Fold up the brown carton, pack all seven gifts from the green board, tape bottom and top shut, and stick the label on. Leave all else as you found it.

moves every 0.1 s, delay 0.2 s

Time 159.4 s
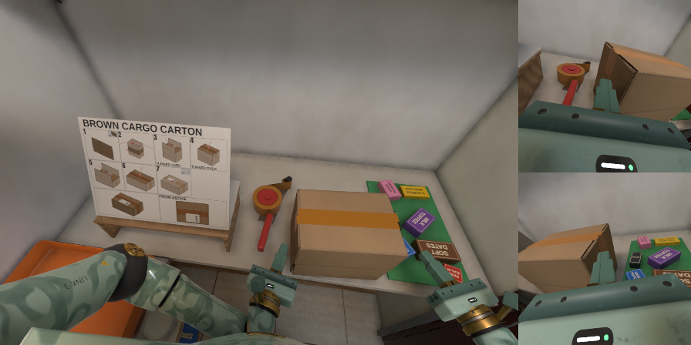C548 R593645308478509597597503522000e622580218 L511649314537508593593497463000e433606284 E505549

hold
R501500499
hold
R500501502 L500501502
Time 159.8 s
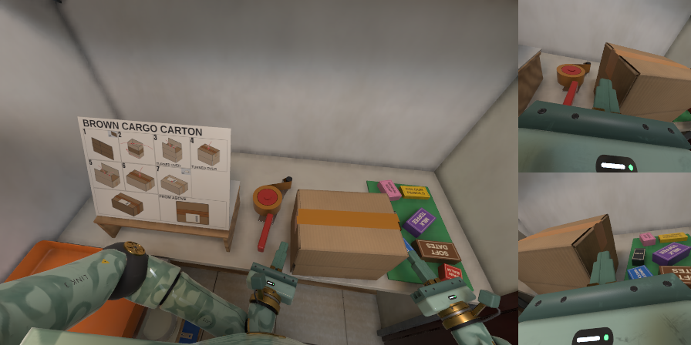C548 R593649309478508597598502522000e620584219 L511649315537508593593497463000e433606285 E505549

R499504512 L503504510500499500500
R498508523 L507508519e514496505
R496508526 L510509521500499500500
R495507522500499500500 L510508518
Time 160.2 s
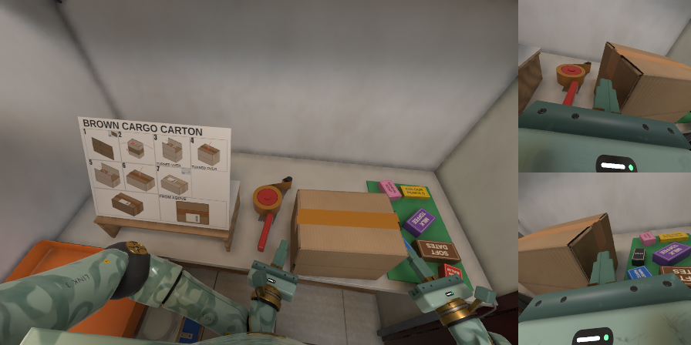C548 R592650314478509597598502522000e618587221 L513651319536508593593497464000e436605285 E505549

R492505512 L510504509
R490501504500500500500 L510501502
R493499500 L506500499
hold
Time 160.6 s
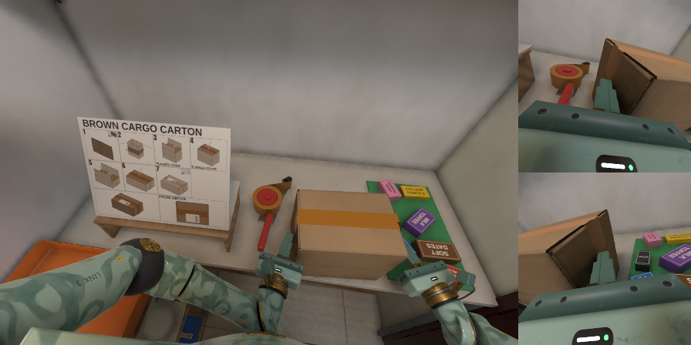C548 R589653320477508597597502523000e616591224 L517653324535508593594497465000e442604285 E505549

hold
R498498501 L501498500499500500500
R495489503496499501500 L502489502495500500500
R493479506491499501500 L501479504491500500500
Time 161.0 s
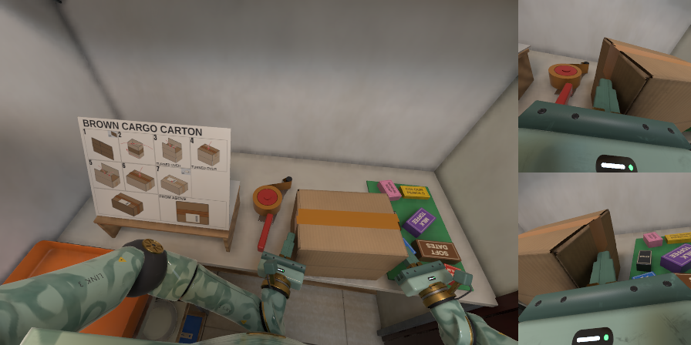C548 R589653320478509597598502522000e615591224 L517653324535508593594498465000e442605285 E505549

R493475508486500501500 L500475507486501500500
R493477509483500501500 L499476508482501500500
R493481509481499501500 L499480509481501500500
R493485509480498502500 L500484508481502501500
